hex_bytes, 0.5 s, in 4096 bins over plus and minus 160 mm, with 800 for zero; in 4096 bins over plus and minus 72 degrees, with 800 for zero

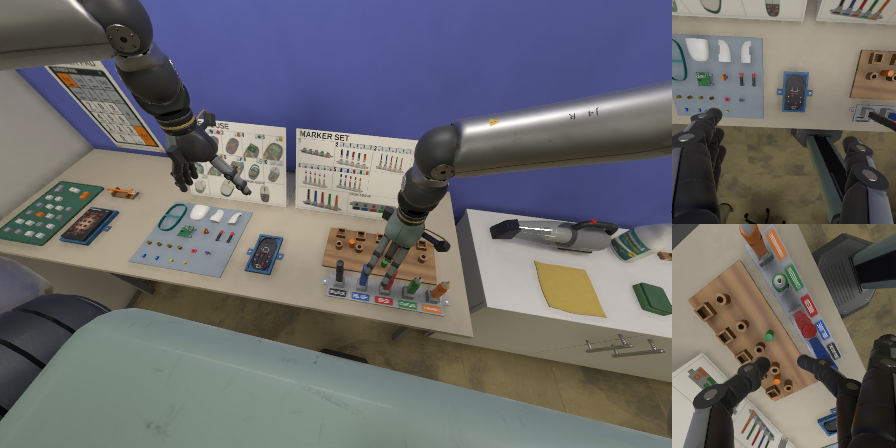R 156 513 286, 1 100 0, -61 0 -79, 29, tips 0 -24 145, 23 98 133, 0 22 147, -23 102 129. L -287 379 388, 0 100 0, 98 0 -21, 126, tips 0 76 145, 23 -74 147, 0 -74 147, -23 -74 147. Base. Camera 708, 0 81 58, 100 0 0

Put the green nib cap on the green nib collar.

79E74B82E7FD8013DCC45800800800800800800800800800800800800800800800800800800000800800800800800800800800800800800800800800800
